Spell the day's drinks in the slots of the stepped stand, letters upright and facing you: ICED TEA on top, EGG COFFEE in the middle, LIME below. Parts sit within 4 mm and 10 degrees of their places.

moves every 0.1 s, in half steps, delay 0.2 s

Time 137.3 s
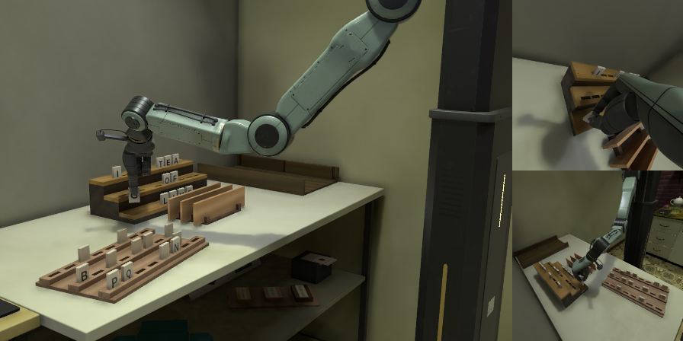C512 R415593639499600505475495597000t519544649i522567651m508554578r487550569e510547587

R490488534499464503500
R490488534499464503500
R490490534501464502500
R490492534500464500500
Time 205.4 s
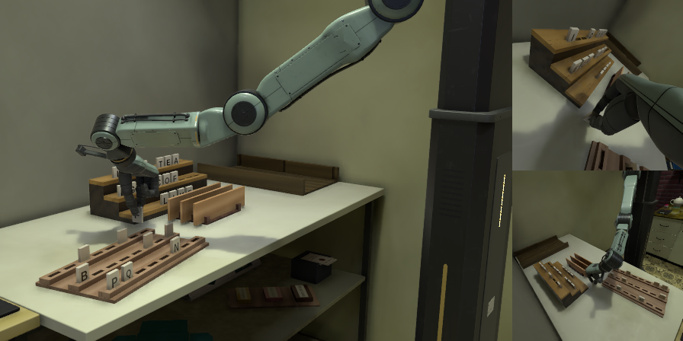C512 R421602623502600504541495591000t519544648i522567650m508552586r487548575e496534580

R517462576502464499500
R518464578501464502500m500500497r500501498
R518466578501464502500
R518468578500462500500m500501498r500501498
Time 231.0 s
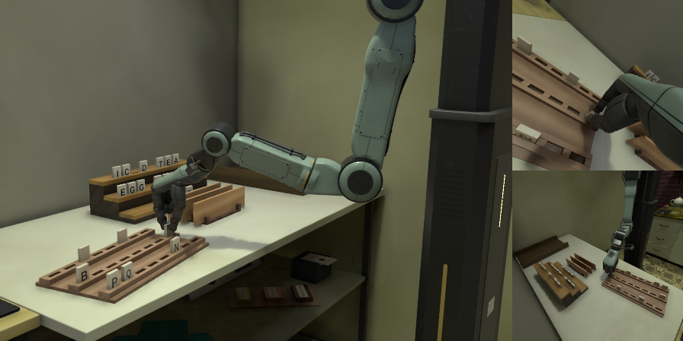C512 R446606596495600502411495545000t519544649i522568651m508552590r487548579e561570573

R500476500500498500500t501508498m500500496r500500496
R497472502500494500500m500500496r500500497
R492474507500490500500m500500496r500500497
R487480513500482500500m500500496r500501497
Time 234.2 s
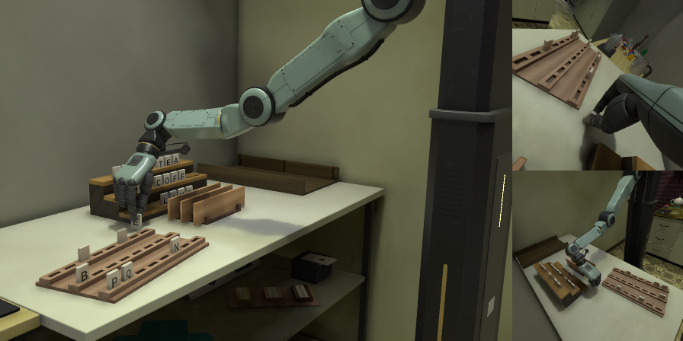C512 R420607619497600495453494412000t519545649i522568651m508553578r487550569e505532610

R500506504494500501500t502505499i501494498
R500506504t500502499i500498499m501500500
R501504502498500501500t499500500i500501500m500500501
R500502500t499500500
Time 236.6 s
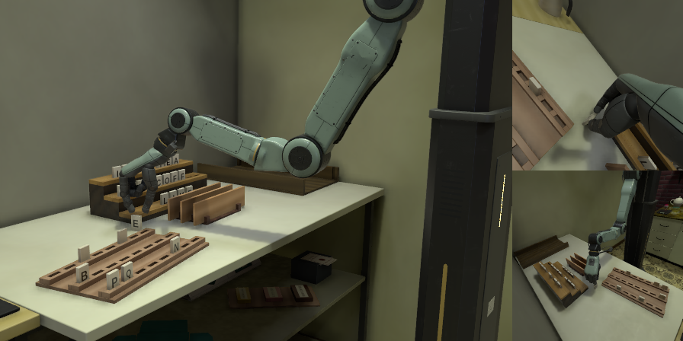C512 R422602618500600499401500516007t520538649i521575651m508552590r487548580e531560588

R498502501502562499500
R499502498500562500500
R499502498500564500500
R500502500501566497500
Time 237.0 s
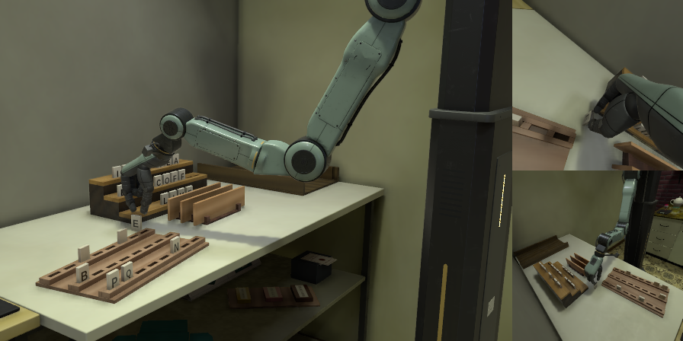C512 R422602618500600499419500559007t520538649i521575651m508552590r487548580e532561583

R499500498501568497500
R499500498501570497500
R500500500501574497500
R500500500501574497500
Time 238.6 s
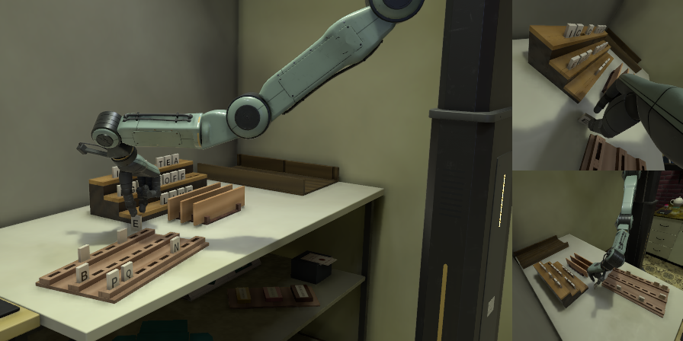C512 R421605619502600503544496590006t520538649i521574651m508552590r487548580e495533579

R498516501t500506499i501492499
R500510500t500505499i501493499
Rt500503499i501496499m500500499
R500504500t500506498i501492497m500500497r500500497
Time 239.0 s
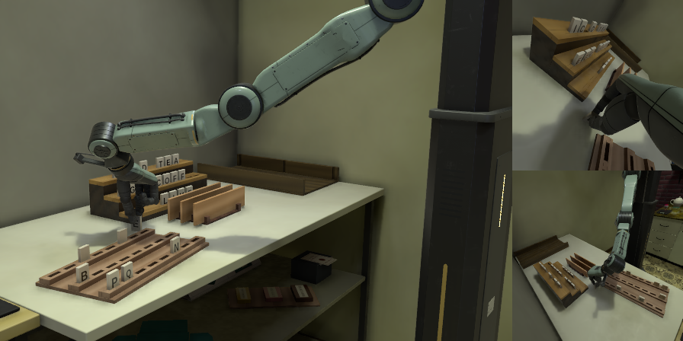C512 R421608619502600504544495590000t520543649i522567651m508552590r487548580e492530579

Rt501507498m500499496r500500496
R500498500m500500496
R502488503t501506498m500500496r500500496
R501478509500498500500m500500496
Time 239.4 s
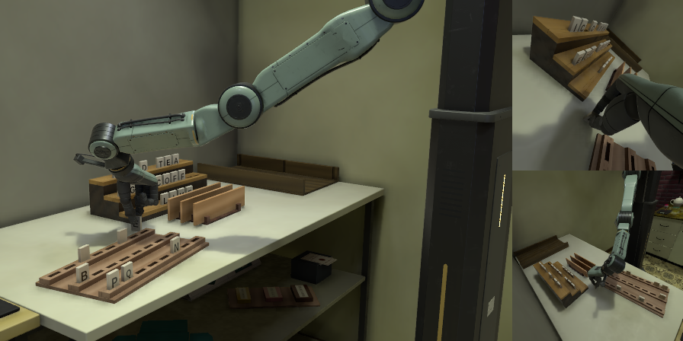C512 R421609619502600504544495590000t519544649i522566650m508552587r487548577e492529579

R505468525500492500500m500500496r500500497
R511462542500484500500m500500496r500501497
R517460560500476500500
R521460574502472499500m500501497r500501497
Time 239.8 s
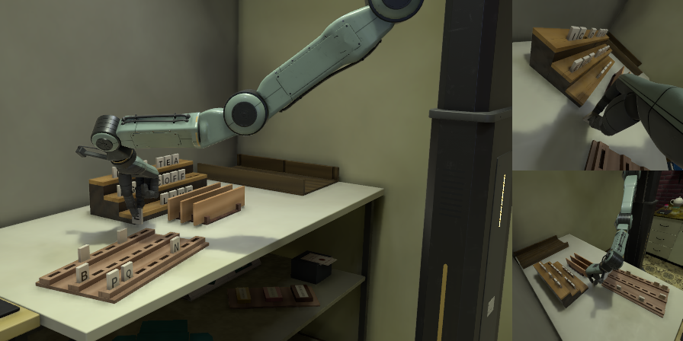C512 R421603623502600504540495592000t519543648i522566650m508552582r487549573e496533580

R522460580502468499500
R522460584501464502500m500501498r500501498
R523464586501462502500
R523466586500464500500
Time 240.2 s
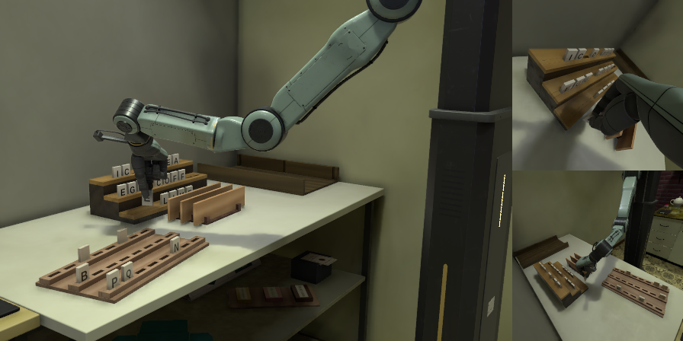C512 R426594639501600505518495598000t520543648i522566650m508553578r487550570e506543585

R522468584500464500500
R520470586501462502500
R522472584503462501500
R522472584503464501500
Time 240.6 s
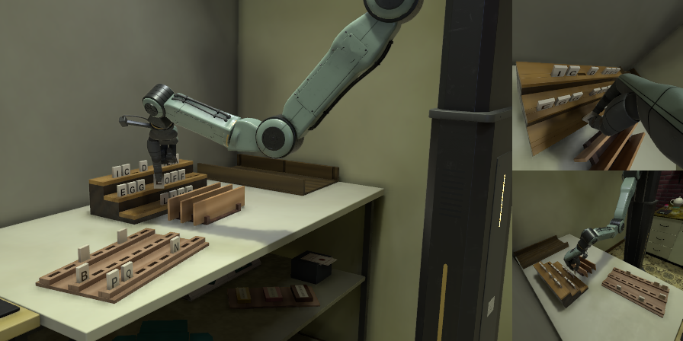C512 R431587658500600504489496599000t520543648i522566650m508553578r487551569e515549593

R522472584501464502500
R522474584500464500500
R523476586500464500500
R522480587501464502500
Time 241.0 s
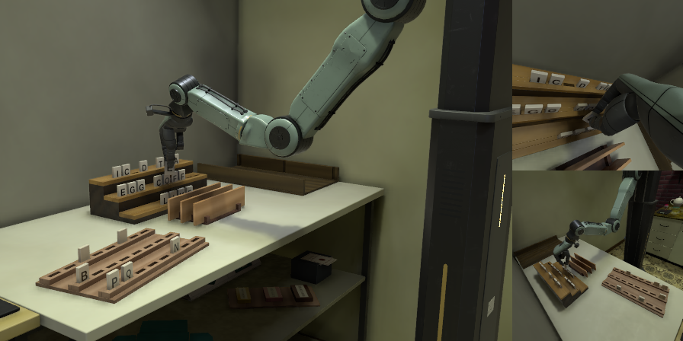C512 R435581677498600505462495592000t520543648i522566650m508553578r487551569e521550602

R522482587501462502500
R523484586501462502500
R522492584501466502500
R523500582500468500500
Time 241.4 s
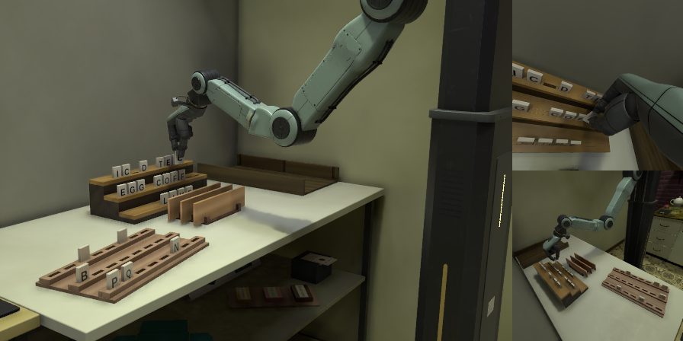C512 R440576696497600504437495578000t520543648i522566650m508553578r487551569e524546615

R517514564500476500500
R510528541501486502500
R506546518501492502500
R500556504500498500500
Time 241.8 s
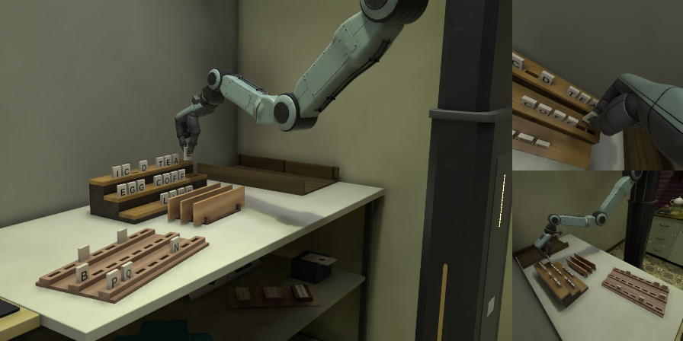C512 R444577712496600503422495563000t520543648i522566650m508553578r487551569e526538629

R499552498
R499538498
R502522499
R502508499
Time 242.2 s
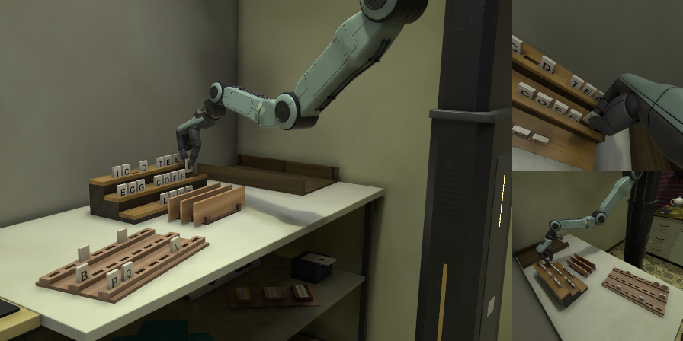C512 R445588714496600503421495561000t520543648i522566650m508553578r487551569e527537630

hold
hold
R498504501499500498500
R498508501498498497500
R498510501
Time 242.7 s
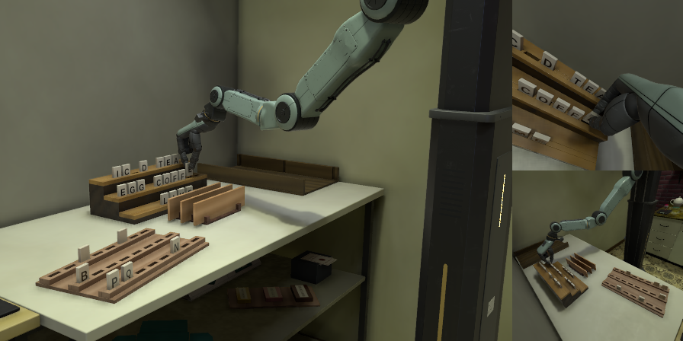C512 R445590714496600503421495561000t520543648i522566650m508553578r487551569e527538630

R500512500
R500508500
Rt502507498i501494498
hold
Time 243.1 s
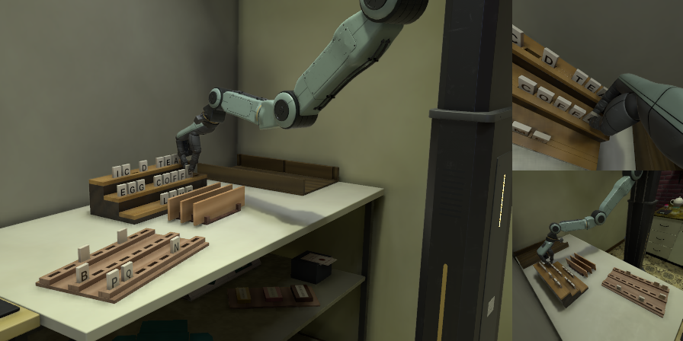C512 R445592714497600502421496561000t520543648i522566650m508553578r487551569e527536631

hold
R501506497t501503499i501497499
R499510498t499500500i500499500
R500508500t500499500i500501500
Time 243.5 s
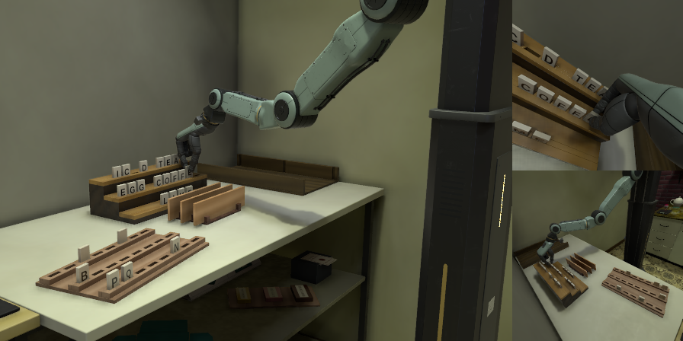C512 R445593714497600502421496561000t520544648i522566650m508553578r487551569e527536631

R500504500t500499500
Rt500499500i500501500
R500500500t500499500i500501500
R500484500t500495500i499505500m500500501r500500501
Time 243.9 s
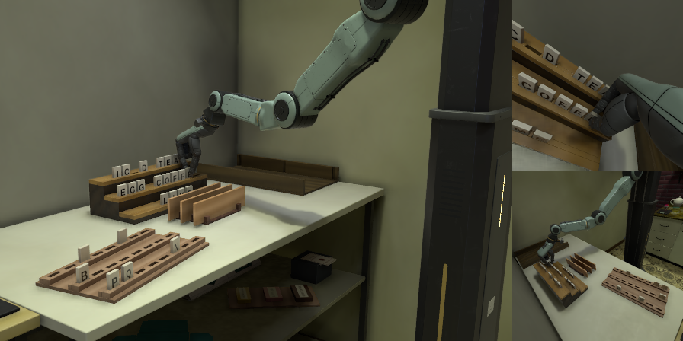C512 R445594714497600502421496561000t520542649i522567651m508553578r487551569e527536630

R499470498t500494500i499507499m500500502r500499505
R498468489t500496500m500497505r500499506
R495472475t500499500m500499508r500499507
R488478449t500501500r500499506
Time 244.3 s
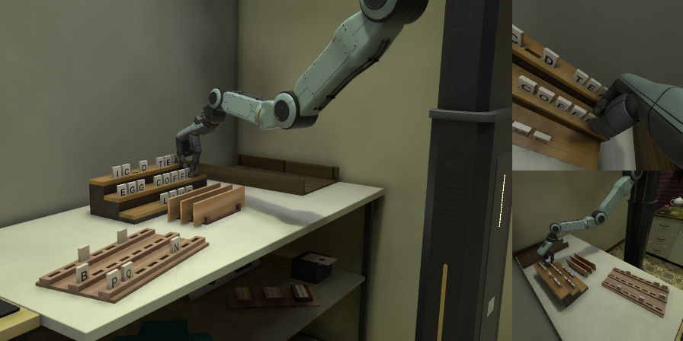C512 R444591714497600502421496561005t519538649i521571650m508553579r487550570e527537630

R480486423499498498500m500501505
R477492407499496498500
R478494399500496500500m500500503r500500501
R477498395500496500500
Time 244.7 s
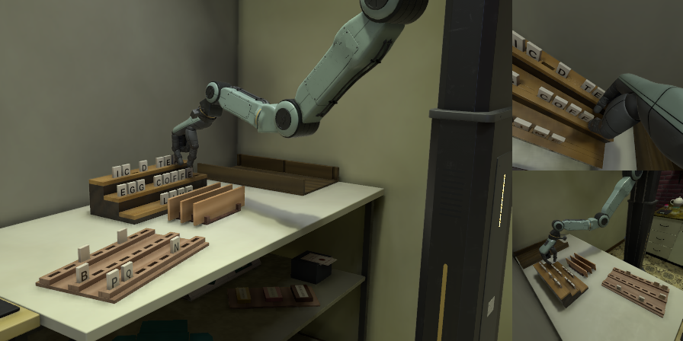C512 R442586703497600502420496560007t519537649i521575650m508552586r487549578e527542623

R474500394
R475500396497496499500
R475502396497496499500
R475504396500496500500
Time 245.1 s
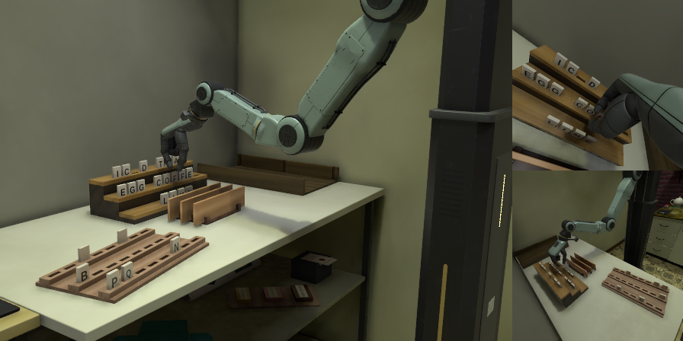C512 R437585680497600503419496558007t519537649i521575650m508552589r487549579e529551610

R475504396500496500500
R475504396498496501500
R475504396498496501500
R476506398
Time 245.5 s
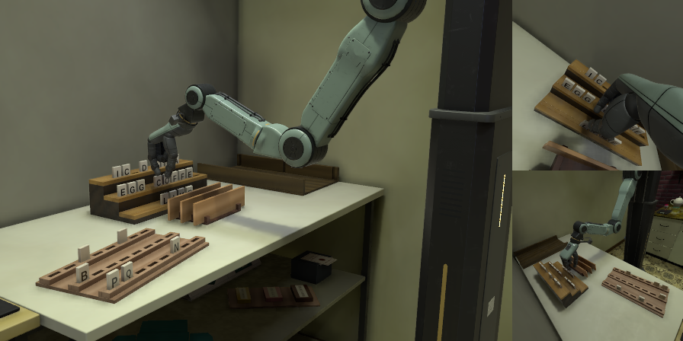C512 R432586657497600503417496556007t519537649i521575650m508552589r487549579e530556598

R477506398499496498500
R475508396
R474508397498496501500
R476508398498496501500
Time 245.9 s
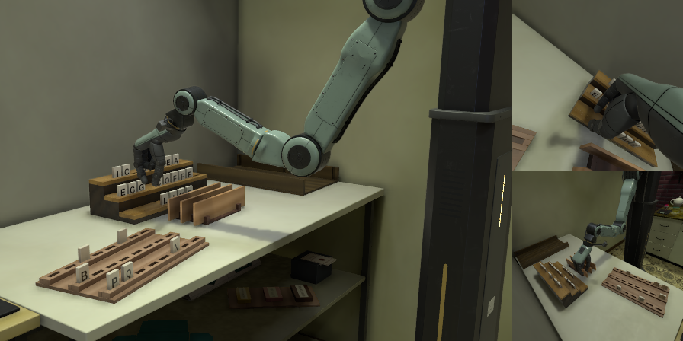C512 R426587634497600503416496554007t519537649i521575650m508552589r487549579e531559589

R477508398500496500500
R477508398500496500500
R475510396498496501500
R476510398498496501500
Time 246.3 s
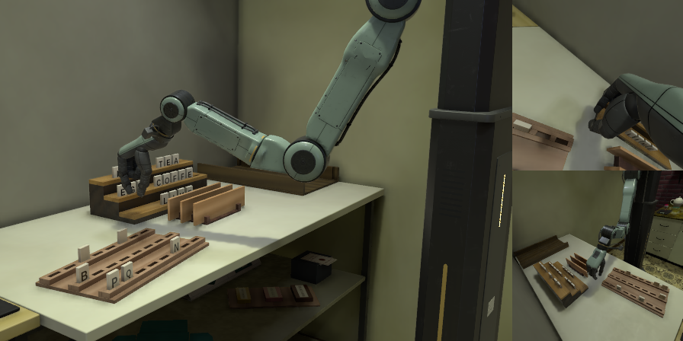C512 R421589611496600503415495552007t519537649i521575650m508552589r487549579e531561580

R476510398500496500500
R475512399500496500500
R475514399498496501500
R476516398498496501500
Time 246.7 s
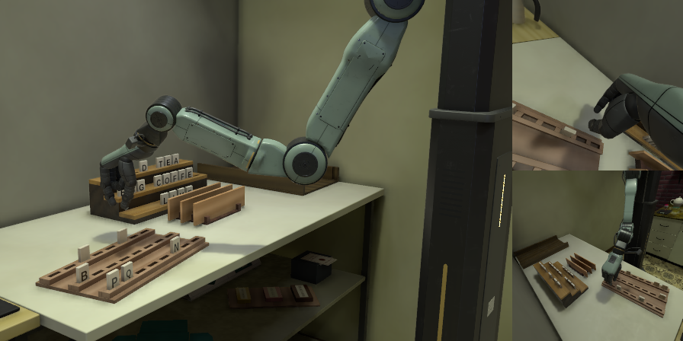C512 R416591588496600503413495549007t519537649i521575650m508552589r487549579e529560572

R478518399
R480518407500498500500
R482520418500496500500
R486520441
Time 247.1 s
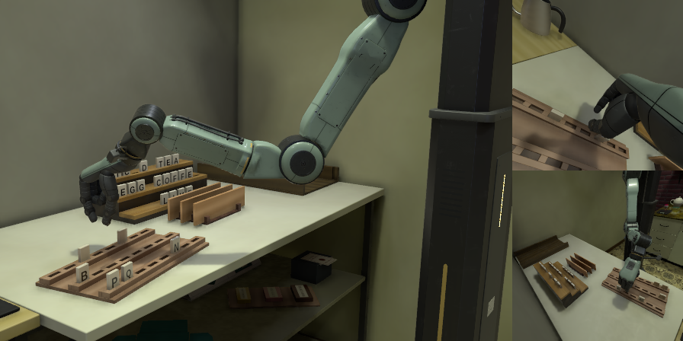C512 R410595566496600502412495547007t519537649i521575650m508552589r487549579e524558564

R492520467
R496512486
hold
hold
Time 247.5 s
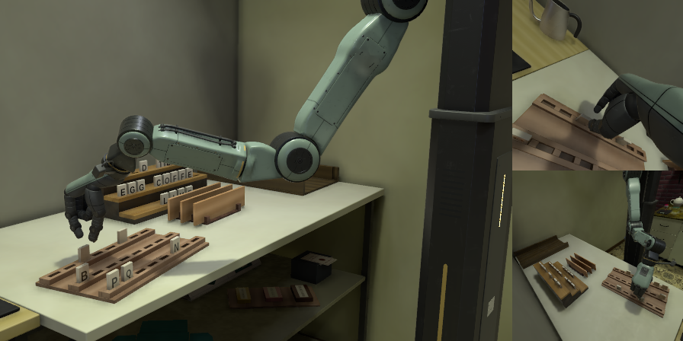C512 R407599552496600503411495546007t519537649i521575650m508552589r487549579e521555559

hold
hold
R501500502
R503500501
hold
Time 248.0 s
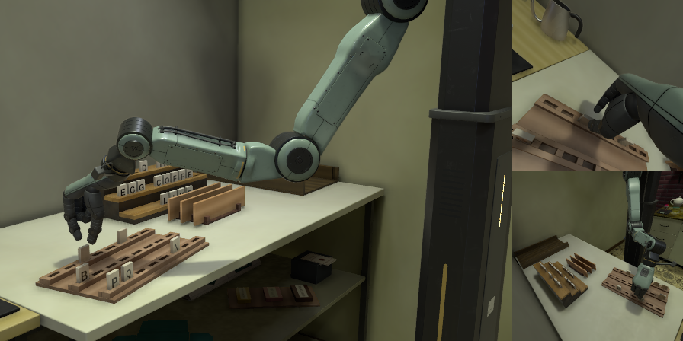C512 R407600552496600502411495546007t519537649i521575650m508552589r487549579e521555559

hold
hold
R498510497500498500500
R496522493498496501500t500501500
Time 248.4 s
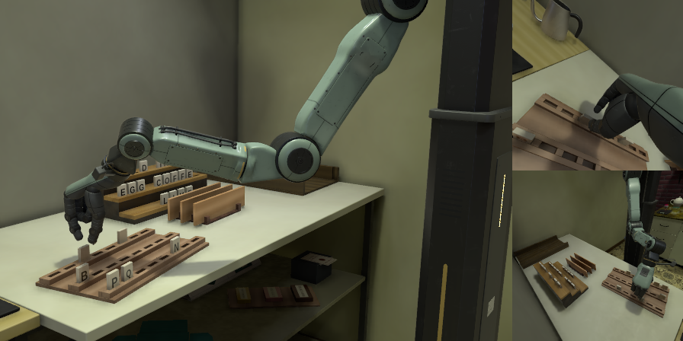C512 R407600552496600502411495546007t519537649i521575650m508552589r487549579e522556559

R496526493t500505500i500497500
R497524495
R498516497t500504500i500497500
R500510500t500504500i500496500
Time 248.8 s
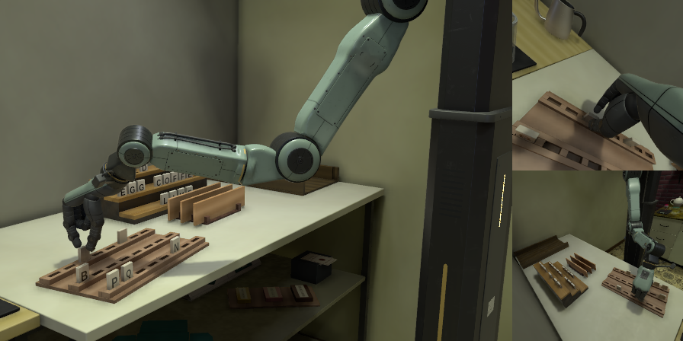C512 R406604550496600502410495544004t519540649i521574650m508552589r487549579e522556559

R500506500t500504500
Rt500504500i500496500
Rt500504500i501496500
R500496500t500502499i500498499
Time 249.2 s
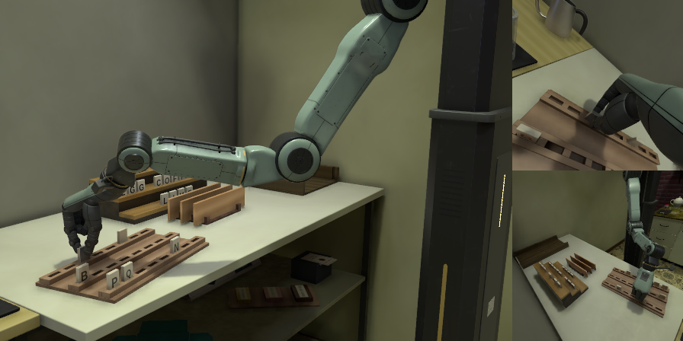C512 R406607550495600502411495544000t520544649i521570650m508552589r487549579e522556559

R500486500t501505498i501495498m500500497r500500497
R501476502m500499496r500500496
R503468510500496500500t501506498i501494498
R505468520500490500500m500500496r500500497
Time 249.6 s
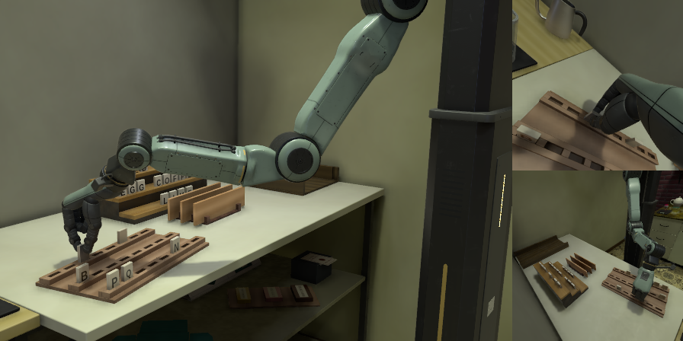C512 R406604550495600502411495544000t520545648i522569650m508552588r487549578e522556559

R507474535500480500500m500500496r500500497
R510484548500472500500i501495499m500500496r500500497
R512490556500468500500m500500496r500500497
R512490556500464500500
